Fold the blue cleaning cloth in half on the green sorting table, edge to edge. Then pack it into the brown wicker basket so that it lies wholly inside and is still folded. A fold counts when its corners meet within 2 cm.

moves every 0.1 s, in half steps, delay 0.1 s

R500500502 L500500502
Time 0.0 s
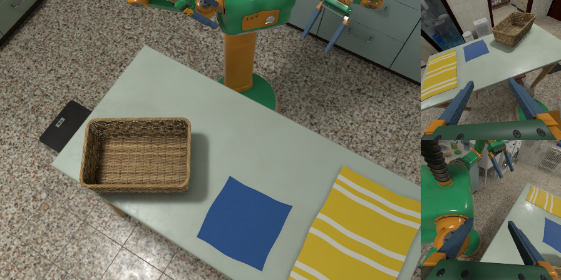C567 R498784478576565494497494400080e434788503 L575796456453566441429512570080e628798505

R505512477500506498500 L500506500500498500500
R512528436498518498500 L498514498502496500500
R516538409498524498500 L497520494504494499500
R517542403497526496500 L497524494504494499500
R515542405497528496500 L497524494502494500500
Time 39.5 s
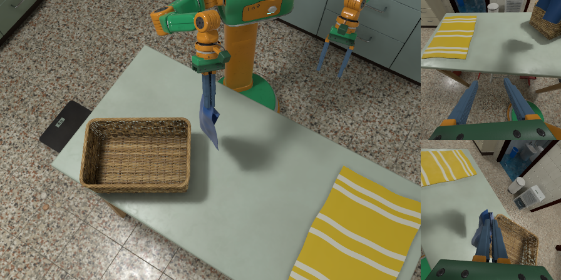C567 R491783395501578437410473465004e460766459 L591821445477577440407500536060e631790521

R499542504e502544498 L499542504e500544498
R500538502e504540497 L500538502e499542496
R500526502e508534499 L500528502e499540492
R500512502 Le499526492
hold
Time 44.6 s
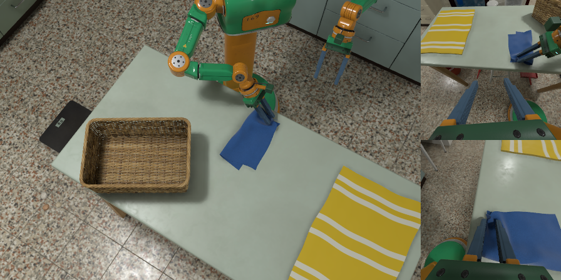C567 R543866423546582466445496416021e466813452 L591832445476577440407500537060e631802521

R508502515 L492500499
R510502517e509498495 L492500497502502500500
R513500520 L490502497
R513496522 L490502497
R513496524 L488500498
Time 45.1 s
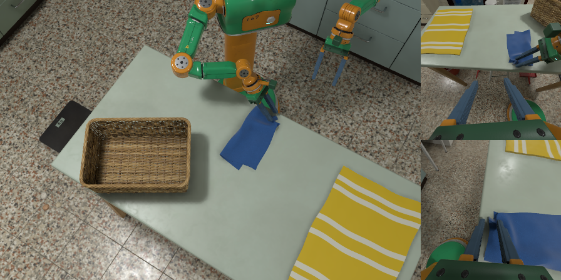C567 R546867427546582466445496416028e468814451 L589833444476577442407499538060e631803518

R513490524 L486500498
R509464521 L485502496500502500500
R504442512500502500500 L485504494
R494450485498516498500 L483504494
R486468459498530498500 L481502494
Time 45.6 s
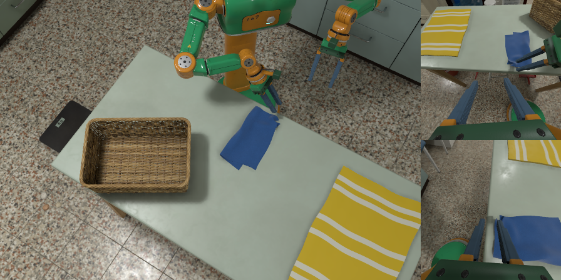C567 R549858432546582465444496417028e471811449 L585833442475577442408499539060e630805514

R478480438496536499500 L481504492500502500500
R472486429494538499500 L479506491
R473488431494538497500 L470510488502502502500
R475488437494538497509 L460514485502504502500
R476490441494538499500e519490493 L455518484502504502500
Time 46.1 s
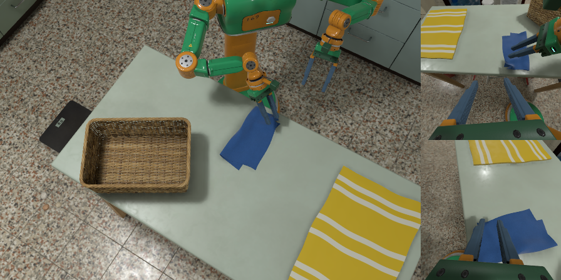C567 R543854415532580449420494441028e473809449 L579836439474578444408498540060e629807507

R476494443494540499525 L455520482502504502505
R476496445492540499500 L457524484502506502500
R479498446492538499509 L462526485500506502504
R479500448494538499500 L462528485500504502500
R479500450494538499500 L464530487502504502500
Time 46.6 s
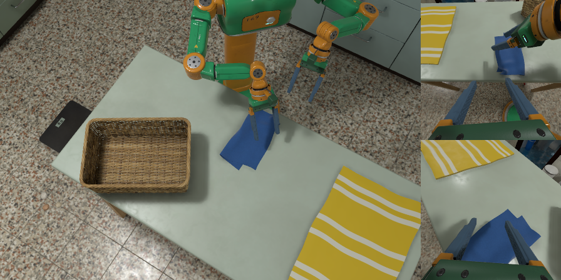C567 R537853400512577437404492472066e480808447 L568842434471579446410496544067e623811496

R479502450492538499500 L464532487502504502500
R479506452492538499500 L466534486502504502500
R480510454494538497500 L466538486502506502500
R480510456494536497500 L466540488
R482512458492536499500 L468542488500504502500
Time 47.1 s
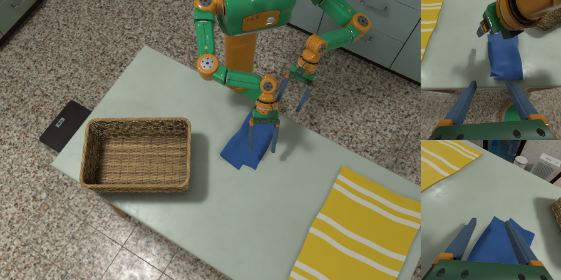C567 R531855387489574434401492508066e490810447 L559852430468580450412494547067e617817490

R485514462494534499500 L470540490502504502500
R489510477496522499500 L483526494
hold
hold
R498498502498500500500
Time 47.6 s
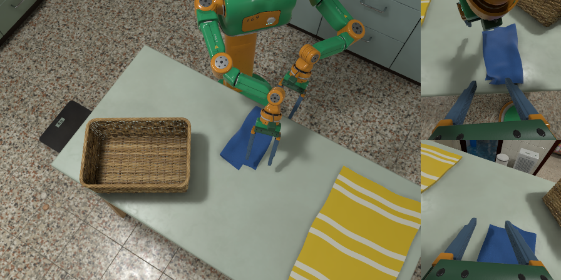C567 R529858381476572435404493528066e501810448 L555859428466581452413493549067e613821487

hold
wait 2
L498500502
hold
L500500500
hold
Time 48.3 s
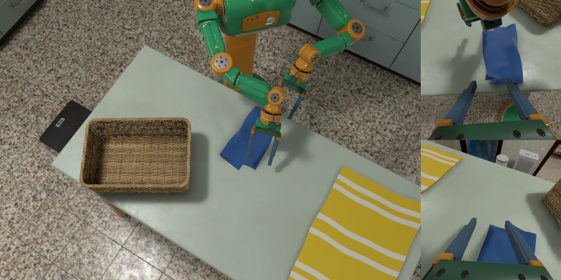C567 R529858381476572435404493528066e501810448 L555859428466581452413493549067e613821487

hold
hold
R494518503500500500481 L493514493492500503478
R492536503502500500461 L490528485487500508460
R492540501e503510506 L490532485485500508460
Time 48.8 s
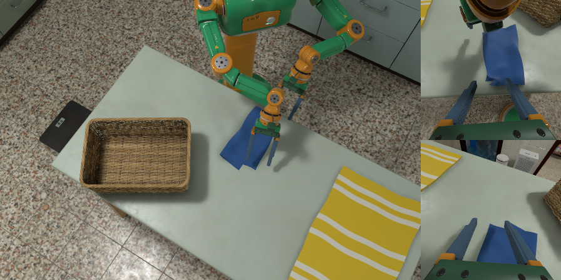C567 R528861381476572435404493528052e501811449 L554861426465579449413493549055e613822487

R494534503502500500500e506502503 L492528489487500508478
R496526503 L495526495491500505500
R499520504 L498524500
R499514504 L498520502
R498510502 L498516502
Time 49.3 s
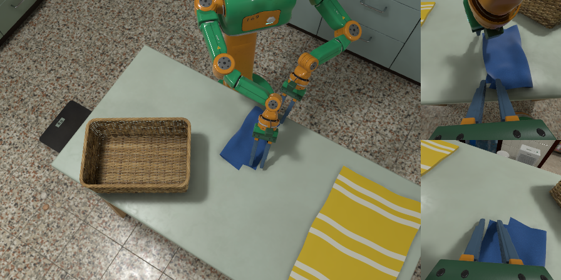C567 R527868381475572436404493528027e503813449 L553868424462573443413493550022e613828492

hold
hold
hold
hold
R498504502
R498506502
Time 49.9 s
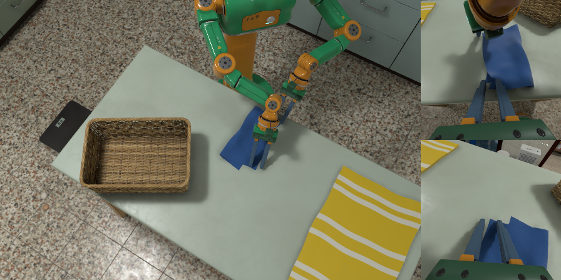C567 R527869381475573436404493528027e503814450 L553869424461572442413494550022e613828492

R498506502
hold
hold
R500506500502498500496 L498510502
R502508500502498500491 L498510502504500499496
R504508499502500500500 L500510502
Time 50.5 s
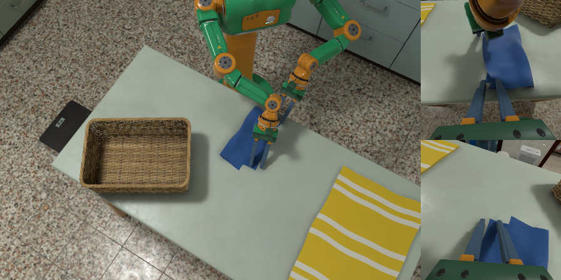C567 R527870381476572435404493528026e503814450 L553869424462572442413494550022e613829492

R504508499502500500494 L502510500504500499495
R506506499 L504510497
R506508499502500498495 L507510495502498498495
R508508497 L509510495
R508508497502500500495 L508510497502500498495
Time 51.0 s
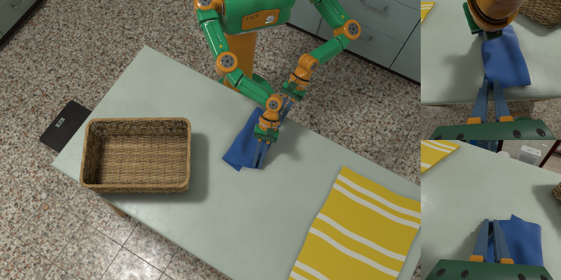C567 R528870381476572435404493528009e505814451 L553869424461572443413493550011e613828492

R510506497502500500495 L509510495502500498495
R510506497 L513512494
R508506497 L509510495
R504502497 L506506497
R502492498 L504496497
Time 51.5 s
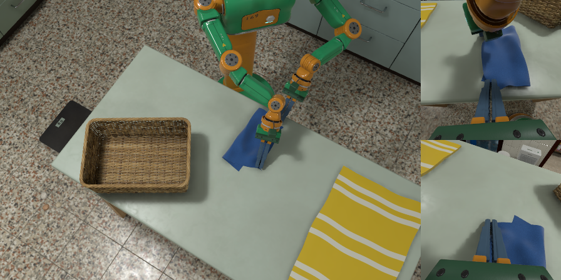C567 R530870380475572435404493528003e509814452 L555869423461572442413493550003e613828493

R500482500 L504486499e503484492
R501484504 L500486502
R497490506
hold
hold
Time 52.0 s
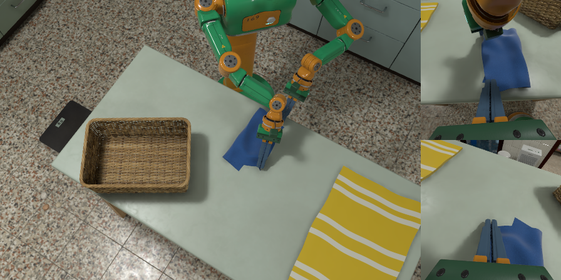C567 R531867380476573436404493528002e507813451 L556867423462573443413493549001e614826492

hold
R498500502
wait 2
L498496502502500502519
L498492502502500502539
L499490504502500502500
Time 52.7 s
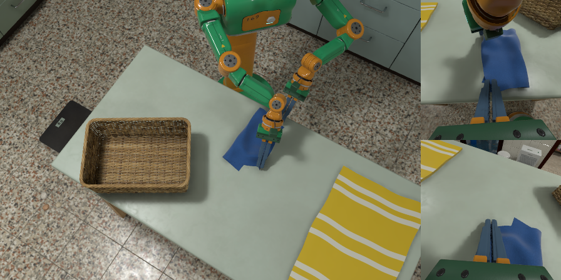C567 R531867380476573436404493528002e507813451 L555866423461573444413492549015e614826492

L497492504
L497494504500500502500
L498498502
hold
hold
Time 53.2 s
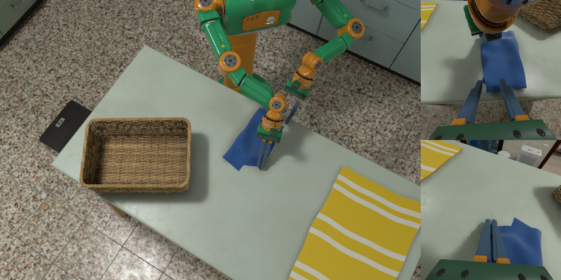C567 R531867380476573436404493528002e507813451 L555865423460573444413491549040e615825492

L502510500500500500487
L506518497
L506520497
L502518500
L498514500
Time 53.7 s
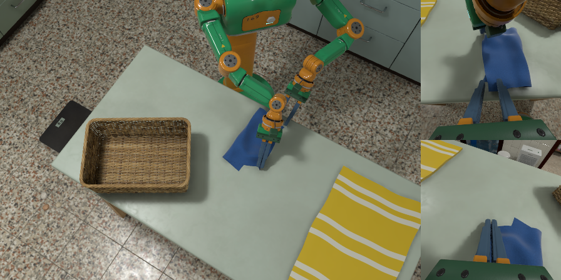C567 R531867380476573436404493528002e507813451 L556868422460573444414490549027e614826492

L498512502
hold
hold
hold
hold
L500510500504500499496
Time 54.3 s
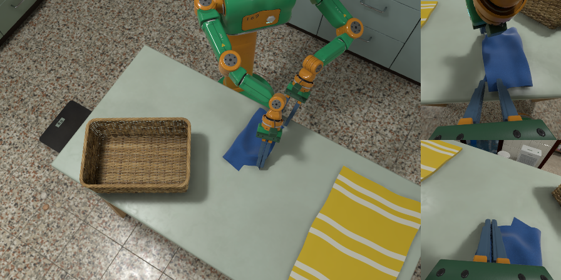C567 R531867380476573436404493528002e508813451 L556869422460572443414491550027e614827493

L502510500504500499491
L500510500
L498510502504500499495
L500510500
L500508500502500500495
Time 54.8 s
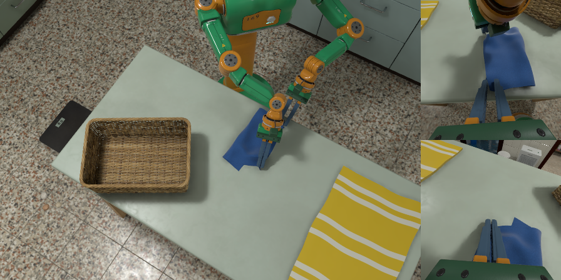C567 R531867380476573436404493528002e508813451 L558869422461572443413492549014e615826493

L500508500502500500500
L502508500502500500495
L506508497502500500495
L508508497
L506508497
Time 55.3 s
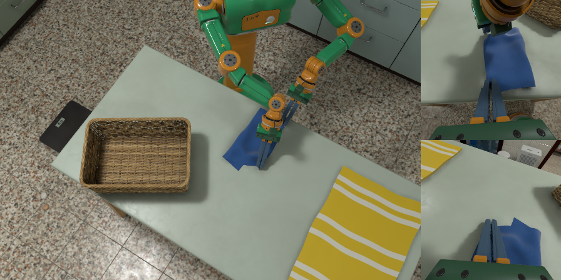C567 R530867380476573436404493528002e508813451 L558869421460572443414491550004e615826493

L504504499
L502494500
R498500500 L502484502
L498484502
L497492504500500500495
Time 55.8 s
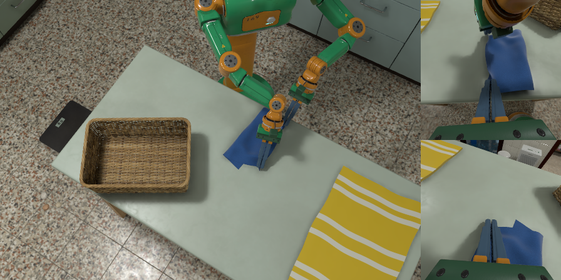C567 R531867379476573436404493528002e508813451 L559867420460572444413491549002e615825493

hold
hold
R499500504
hold
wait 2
R491470505500502500500 L498470502502502498500
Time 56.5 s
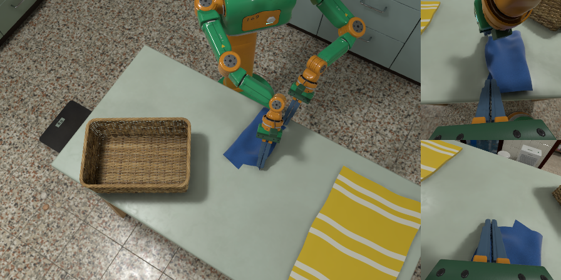C567 R531867380476573436404493528002e507813451 L559866421460572444413491549002e615825493

R481440509502504498500 L494442503502504498500
R468426518502506498500 L485428510502506498500
R457422526502508498500 L476428517500508498500
R444422534502512498500 L467430527500510498500
R437424539504514497500 L460434532502512498500
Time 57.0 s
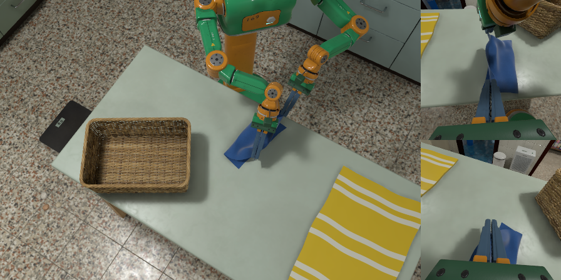C567 R524850383475574438405495532002e497806447 L556851423459574446416492554002e616818489

R431430544504514497500 L458442534501512496500
R429438546504514499500 L456450534502512498500
R429456546504514499500e446464505 L456464536502512498500
R434476547504514499500e447464509 L458478536502512498500
R438504547504512499500e445474513 L462496535502510500500
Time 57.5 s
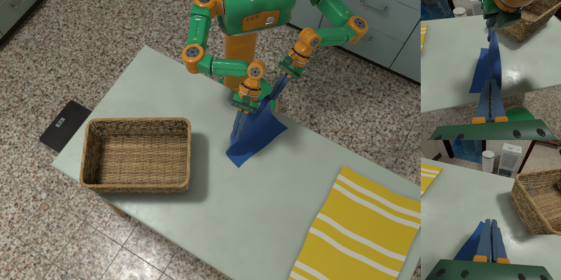C567 R508835395471576442409497542002e480797446 L544837432455576452422493562002e613811483

R445526544506510499500e450486515 L464512533502508500500
R455546538e461508511 L470530530
R466554533504504499500e471522508 L475538528500504500500
R481538521e481514507 L486526518
R493516511 Le502498500
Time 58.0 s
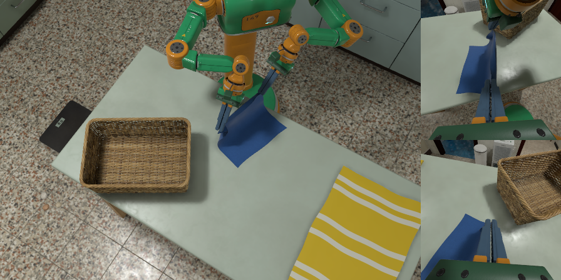C567 R496843405469577445411497546002e467796450 L536843439453576455425494566002e609814480

R499502504
hold
hold
L501500504
R502500500 L502500502
R511506490494502497500 L520508481500500498500
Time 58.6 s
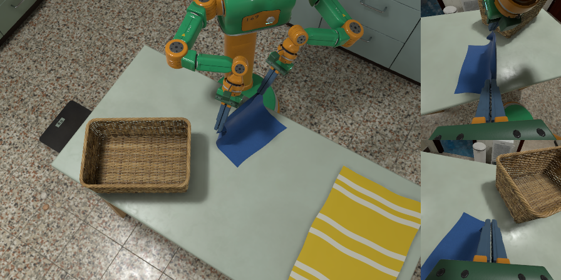C567 R496844405468578446412497547002e466796451 L536843439453576455425493566002e609813480

R523516479488504489500 L539520458499502496500
R537530463486504486500 L549534447499504496500
R548540451482504484500 L551544445497504496500
R552548449482504484500 L549552447497504494500
R548552453482504484500 L548556451497502494500
